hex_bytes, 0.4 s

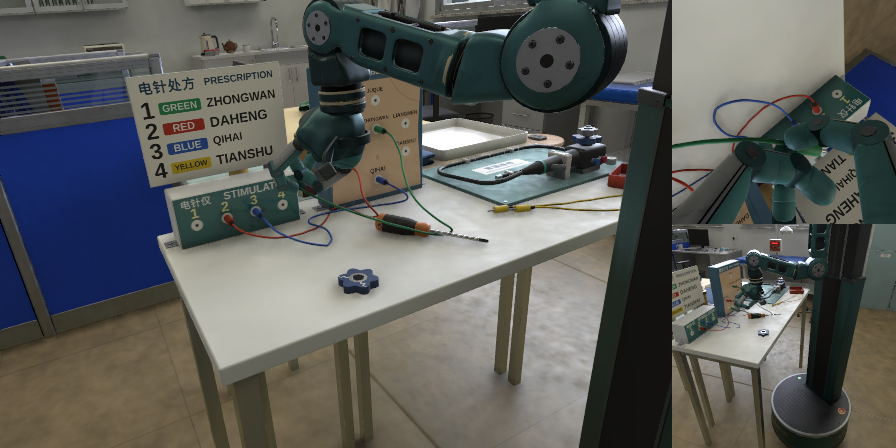R -75 227 671, -53 78 34, -66 -63 42, 16, tips 0 29 106, 9 5 137, -8 5 136. Base. Camera 348, -3 39 92, 100 7 0

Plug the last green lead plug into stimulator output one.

A0F9A2B148F35F3AD7FE4800800800800800800800800800800800800
